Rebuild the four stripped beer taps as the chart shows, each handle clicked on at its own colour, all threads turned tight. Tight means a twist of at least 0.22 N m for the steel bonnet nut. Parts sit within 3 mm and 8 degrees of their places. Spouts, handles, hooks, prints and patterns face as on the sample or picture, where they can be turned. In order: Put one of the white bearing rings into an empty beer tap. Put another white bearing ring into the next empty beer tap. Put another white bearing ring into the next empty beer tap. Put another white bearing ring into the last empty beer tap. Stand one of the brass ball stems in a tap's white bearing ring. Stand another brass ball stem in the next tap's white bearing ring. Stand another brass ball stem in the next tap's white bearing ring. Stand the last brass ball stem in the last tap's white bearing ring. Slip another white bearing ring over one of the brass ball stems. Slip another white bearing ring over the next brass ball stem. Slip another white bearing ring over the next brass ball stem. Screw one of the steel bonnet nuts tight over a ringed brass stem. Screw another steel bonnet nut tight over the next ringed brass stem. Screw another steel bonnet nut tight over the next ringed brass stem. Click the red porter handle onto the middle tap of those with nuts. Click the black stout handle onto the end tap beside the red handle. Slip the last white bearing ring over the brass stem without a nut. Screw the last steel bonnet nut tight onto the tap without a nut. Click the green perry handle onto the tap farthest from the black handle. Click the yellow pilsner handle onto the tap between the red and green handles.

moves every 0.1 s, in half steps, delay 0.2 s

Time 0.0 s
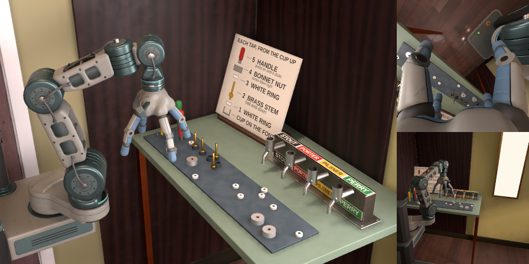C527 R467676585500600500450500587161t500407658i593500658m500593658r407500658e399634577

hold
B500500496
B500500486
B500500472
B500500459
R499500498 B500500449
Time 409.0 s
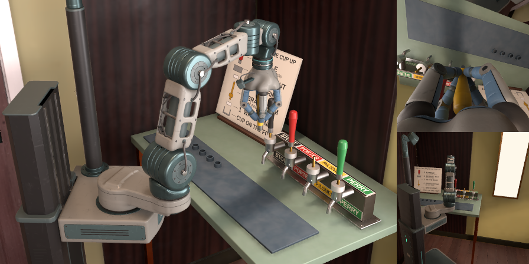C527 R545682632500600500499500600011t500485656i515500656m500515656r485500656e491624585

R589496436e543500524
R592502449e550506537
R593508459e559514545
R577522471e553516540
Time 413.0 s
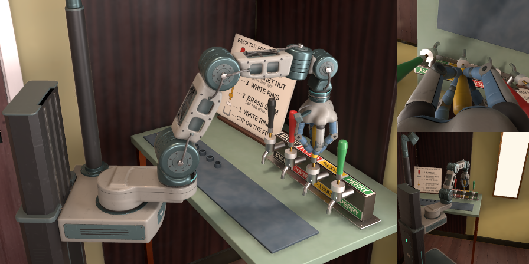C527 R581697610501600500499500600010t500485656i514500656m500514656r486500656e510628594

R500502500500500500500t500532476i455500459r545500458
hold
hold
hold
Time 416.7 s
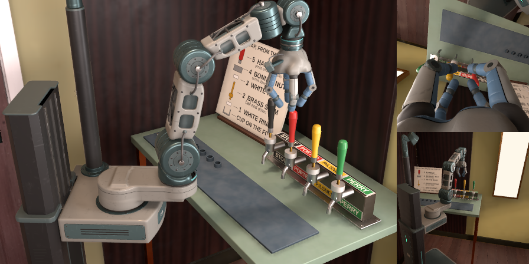C527 R555659607502600500499500600037t500472657i527500657m500528658r473500657e486621590

R465530495
R486526499
R496518501
hold
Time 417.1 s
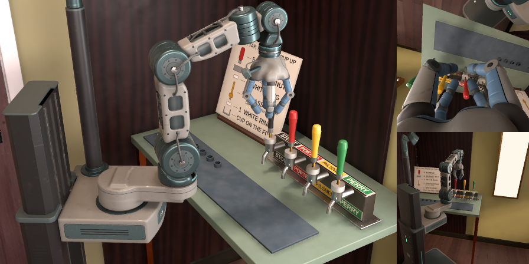C527 R544664606501600500499500600037t500472657i527500657m500528658r473500657e477621587

hold
hold
hold
hold
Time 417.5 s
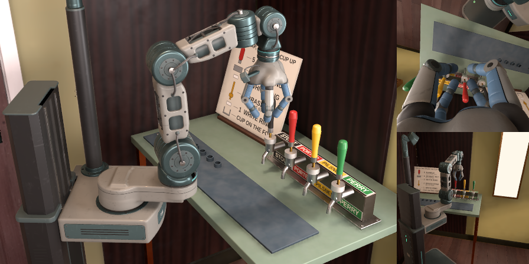C527 R543666606500600500499500600037t500472657i527500657m500528658r473500657e477621587

hold
hold
hold
hold
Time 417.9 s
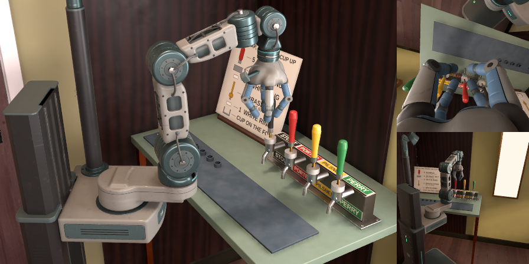C527 R543666606500600500499500600037t500472657i527500657m500528658r473500657e477621587

hold
hold
hold
hold
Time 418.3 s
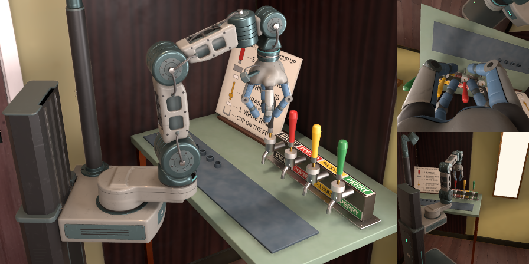C527 R543666606500600500499500600037t500472657i527500657m500528658r473500657e477621587

done
